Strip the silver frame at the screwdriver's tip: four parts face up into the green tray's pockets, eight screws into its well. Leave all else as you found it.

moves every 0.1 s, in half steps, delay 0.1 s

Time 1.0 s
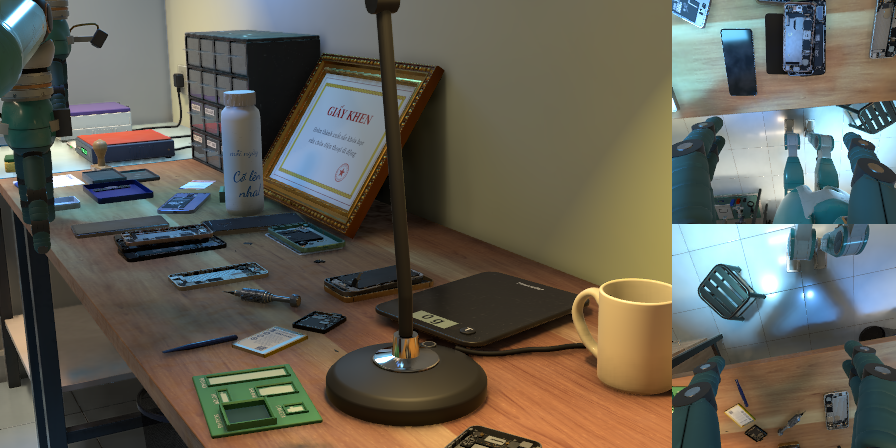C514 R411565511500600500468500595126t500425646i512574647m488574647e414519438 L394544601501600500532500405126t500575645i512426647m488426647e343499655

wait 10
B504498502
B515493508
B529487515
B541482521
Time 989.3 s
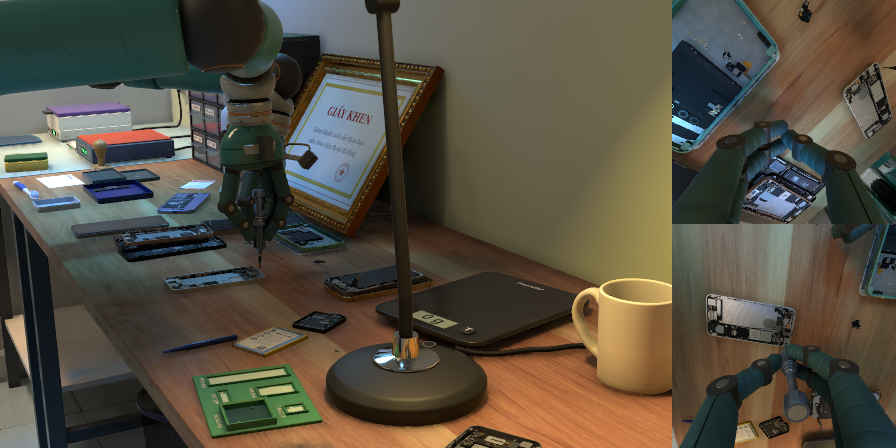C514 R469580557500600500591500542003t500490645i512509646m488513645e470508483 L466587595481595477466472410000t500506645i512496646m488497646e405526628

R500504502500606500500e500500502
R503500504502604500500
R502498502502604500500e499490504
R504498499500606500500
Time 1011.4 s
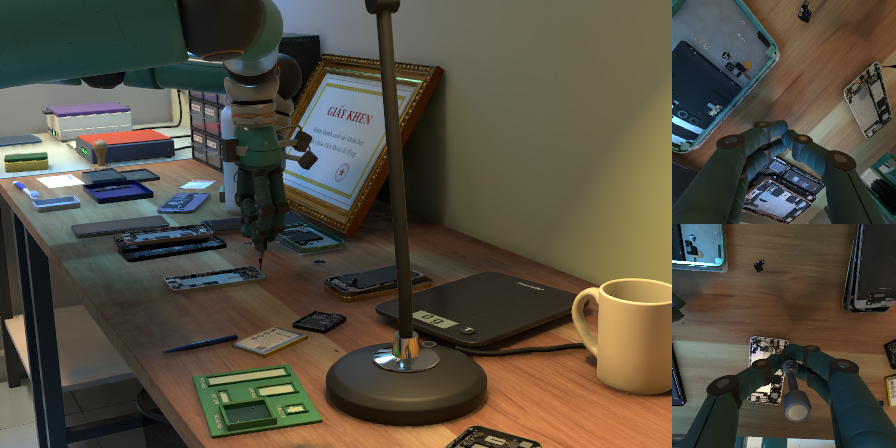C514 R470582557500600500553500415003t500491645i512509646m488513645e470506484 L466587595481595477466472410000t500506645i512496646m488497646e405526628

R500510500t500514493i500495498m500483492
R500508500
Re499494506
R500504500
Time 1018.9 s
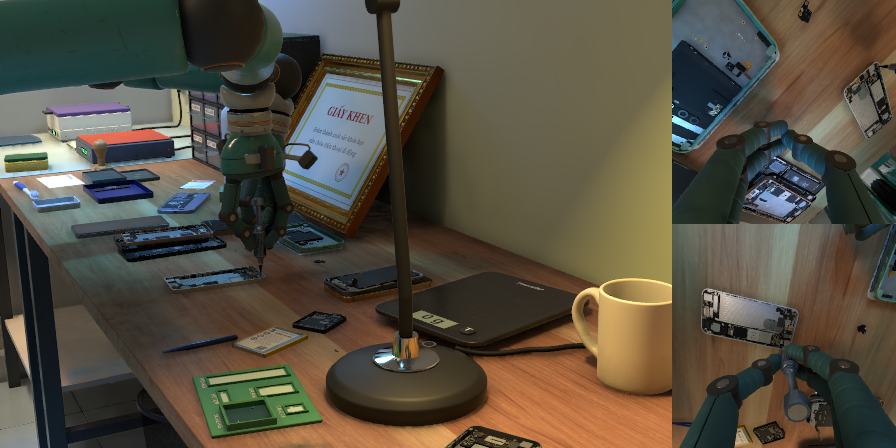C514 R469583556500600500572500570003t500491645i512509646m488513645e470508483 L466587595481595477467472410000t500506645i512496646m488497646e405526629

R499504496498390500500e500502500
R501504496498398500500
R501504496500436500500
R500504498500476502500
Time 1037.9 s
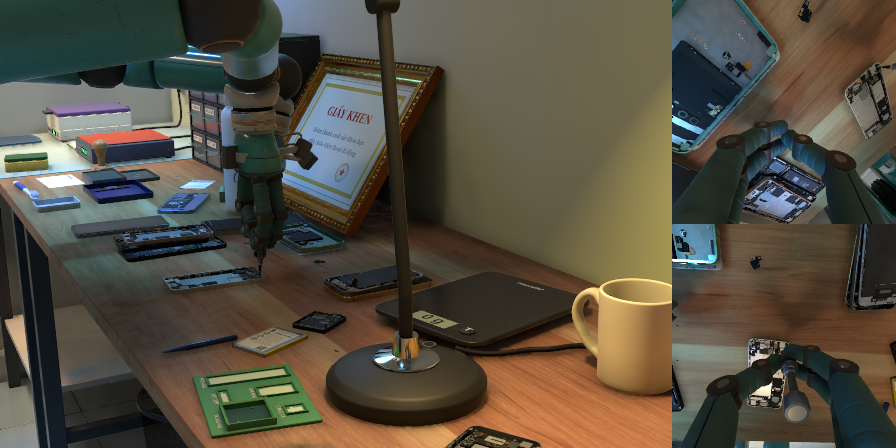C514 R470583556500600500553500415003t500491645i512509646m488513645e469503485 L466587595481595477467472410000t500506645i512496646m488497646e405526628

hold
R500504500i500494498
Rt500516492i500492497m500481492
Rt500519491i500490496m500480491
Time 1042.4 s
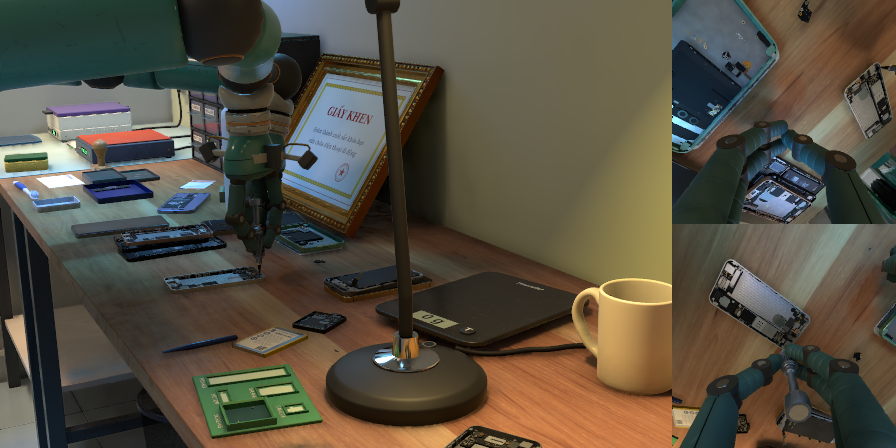C514 R469583556501600500533500594003t500491645i512509646m488513645e470506483 L466587595481595477466472410000t500506645i512496646m488497646e405526628

R501504496500394502500
R503504495498396500500
R504504497498396498500e500500502
R502506498500394500500
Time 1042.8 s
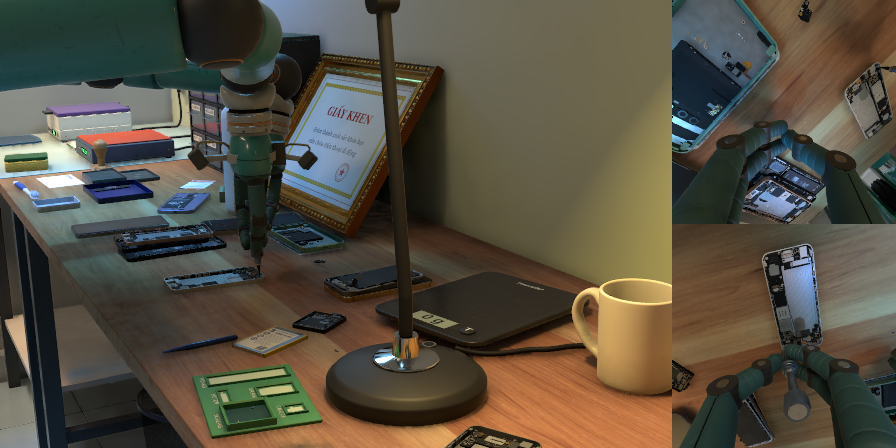C514 R469583555500600500467500594003t500491645i512509646m488513645e470507482 L466587595481595477467472410000t500506645i512496646m488497646e405526628

R502504498500402500500
R502504498498438500500
R502506498498476500500
hold
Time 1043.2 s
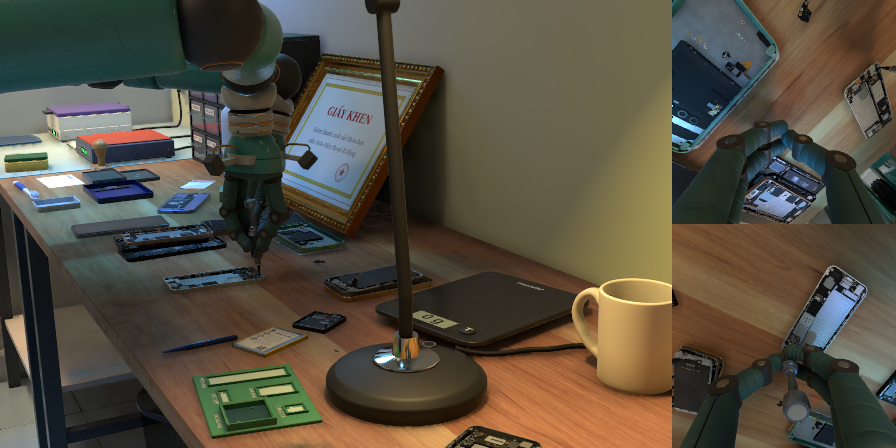C514 R470583555500600500417500556003t500491645i512509646m488513645e470508482 L466587595481595477466472410000t500506645i512496646m488497646e405526629

R500504498
hold
hold
hold
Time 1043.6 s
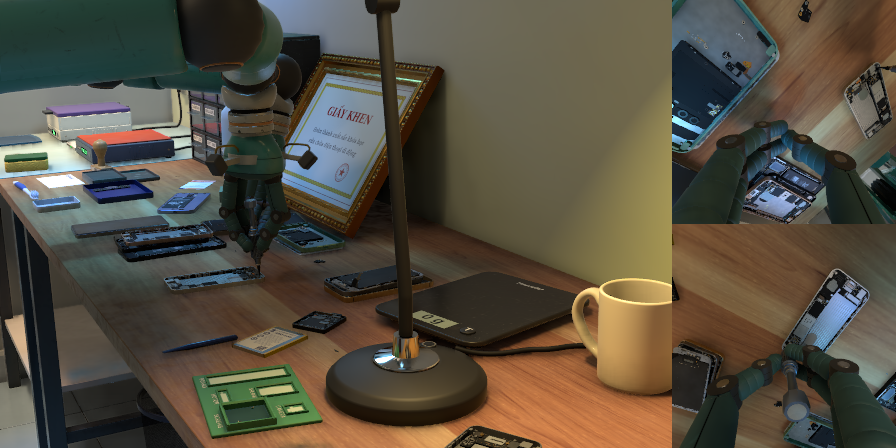C514 R470583555500600500416500554003t500491645i512509646m488513645e470508482 L466587595481595477467472410000t500506645i512496646m488497646e405526628

hold
hold
hold
hold
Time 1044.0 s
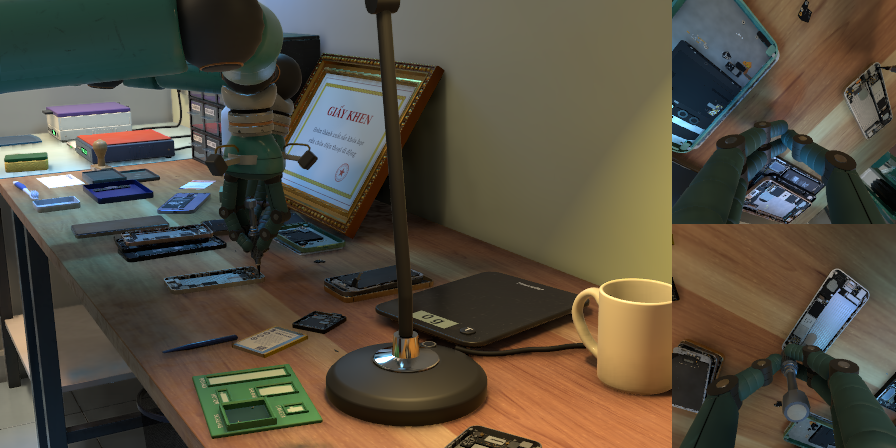C514 R470583555500600500416500554003t500491645i512509646m488513645e470508482 L466587595481595477467472410000t500506645i512496646m488497646e405526628

hold
hold
R500504500500470500500
R502504500498438500500e500500500
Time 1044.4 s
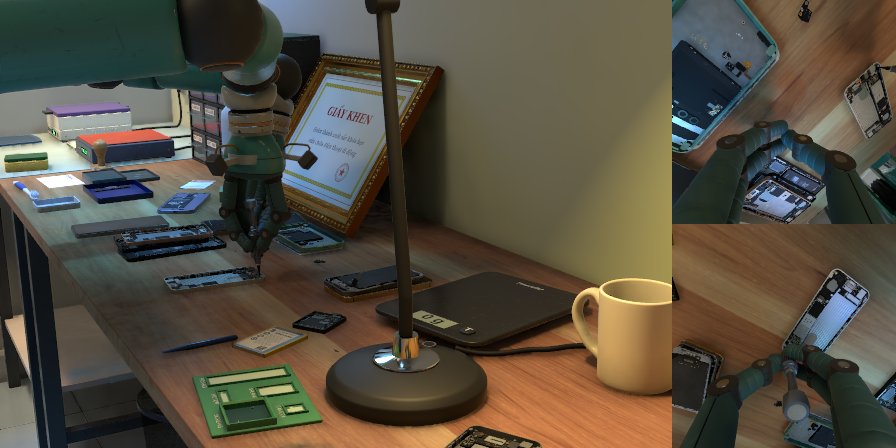C514 R470583555500600500415500552003t500491645i512509646m488513645e470508482 L466587595481595477466472410000t500506645i512496646m488497646e405526628

R502504500498416500500
R502504502498404500500
R502504502498398500500e500502502
R504504501500396500500
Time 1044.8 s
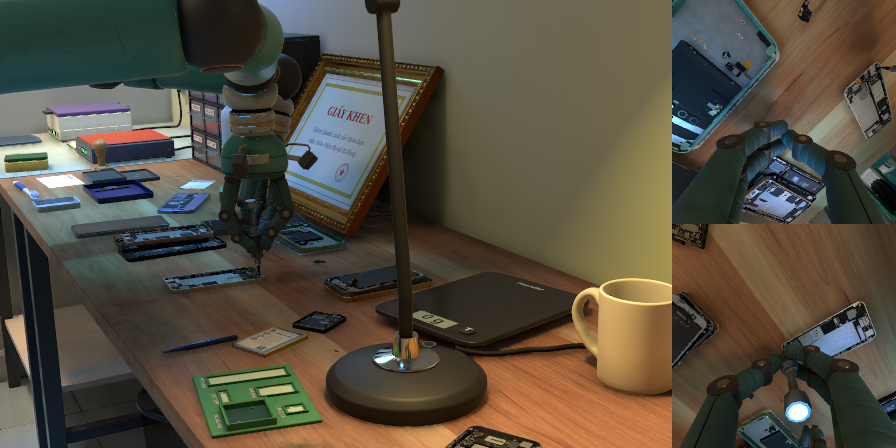C514 R470583555500600500400500491003t500491645i512509646m488513645e470508482 L466587595481595477466472410000t500506645i512496646m488497646e405526629

R502504502500396500500
R502504502498396500500e500504502
R501504504498396500500
R501504504498402500500e499498506
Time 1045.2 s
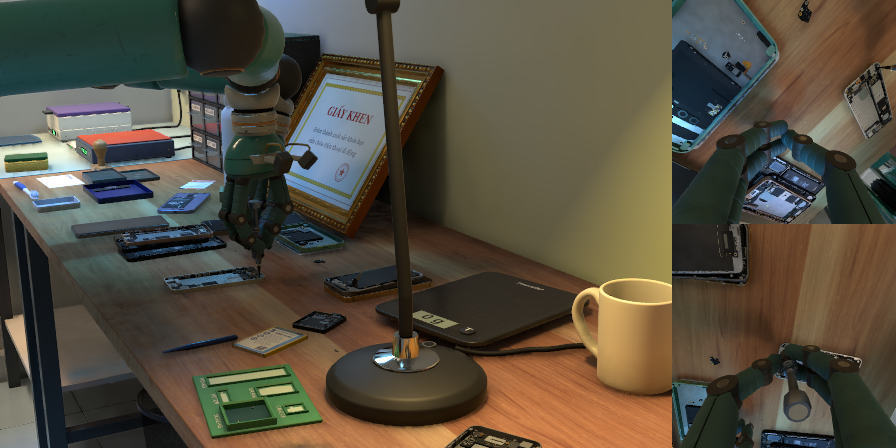C514 R471583556500600500434500425003t500491645i512509646m488513645e470509483 L466587595481595477466472410000t500506645i512496646m488497646e405526629

R500504500500438500500
R500504500500476500500
hold
hold
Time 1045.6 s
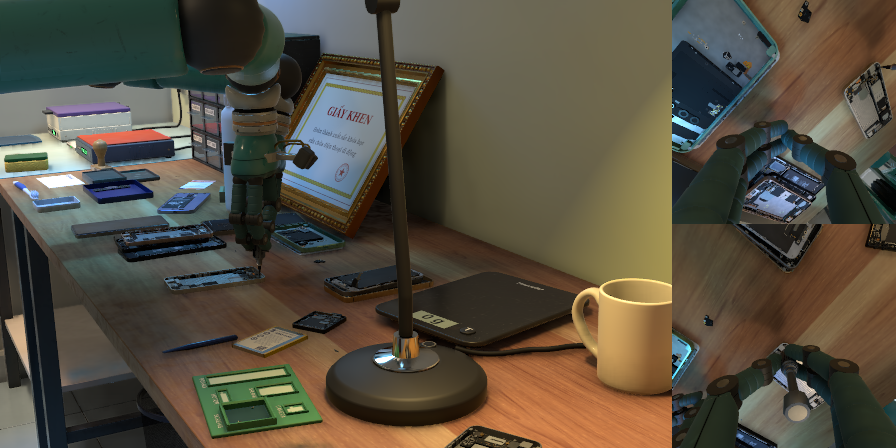C514 R471583556500600500466500406003t500491645i512509646m488513645e470509483 L466587595481595477467472410000t500506645i512496646m488497646e405526628

hold
hold
hold
hold
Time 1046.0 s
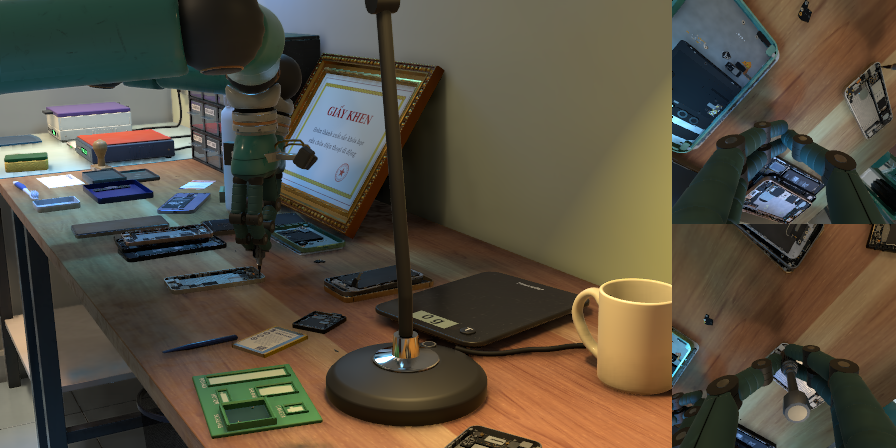C514 R471583556500600500466500406003t500491645i512509646m488513645e470509483 L466587595481595477466472410000t500506645i512496646m488497646e405526628

hold
hold
hold
hold
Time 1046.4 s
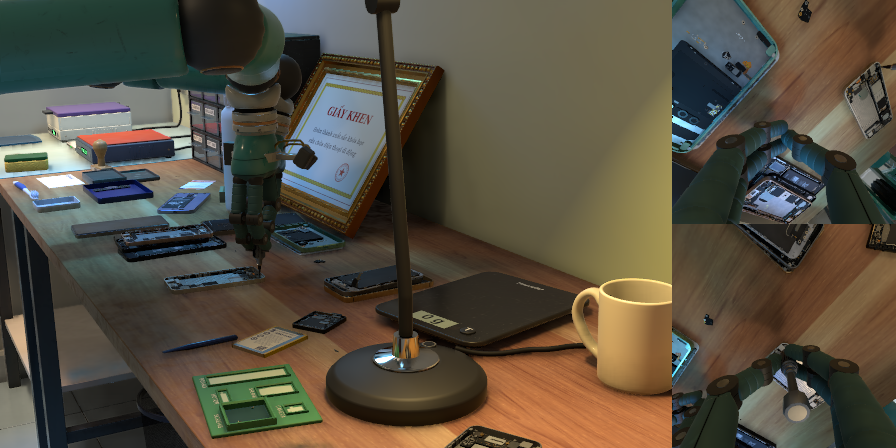C514 R471583556500600500466500406003t500491645i512509646m488513645e470509483 L466587595481595477466472410000t500506645i512496646m488497646e405526628

hold
hold
hold
R500502500
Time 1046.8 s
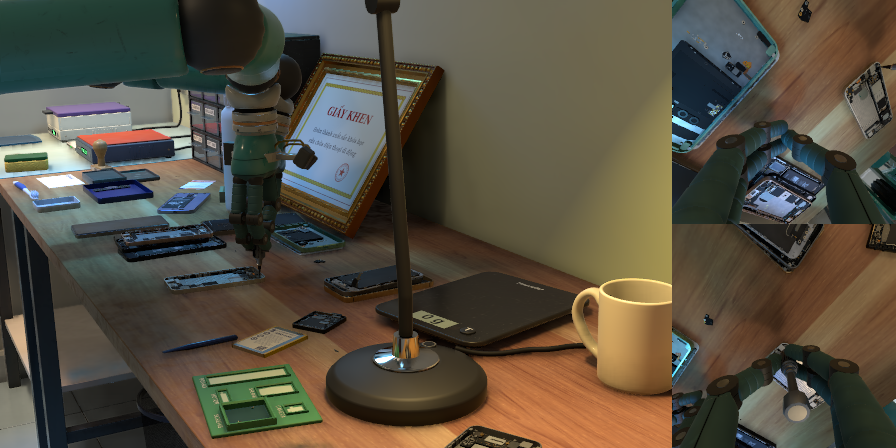C514 R471583556500600500466500406003t500491645i512509646m488513645e470509483 L466587595481595477466472410000t500506645i512496646m488497646e405526628

R500500500
R500498500
R500496500
R500492500t500515492i500494497m500482492
